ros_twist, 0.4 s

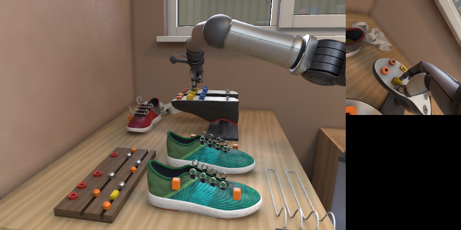R -24 -695 169, 0 0 -100, -84 -54 0, 3, tips 13 28 104, 13 51 105, 6 38 53, -8 36 46. Base. Camera 855 112 382, -66 -70 -27, -73 68 0

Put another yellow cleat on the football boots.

twist: {linear: {x: 0.000, y: 0.000, z: 0.000}, angular: {x: 0.00, y: 0.00, z: 0.00}}
gripper: {position: 0.011}
thumb: {thumb_x: -0.001, thumb_y: -0.011, thumb_z: 0.000}
index: {index_x: 0.000, index_y: 0.008, index_z: 0.000}
middle: {middle_x: 0.000, middle_y: 0.000, middle_z: 0.000}
ring: {ring_x: 0.000, ring_y: -0.003, ring_z: 0.003}
cmd_vel: {linear: {x: 0.000, y: 0.000}, angular: {z: 0.000}}
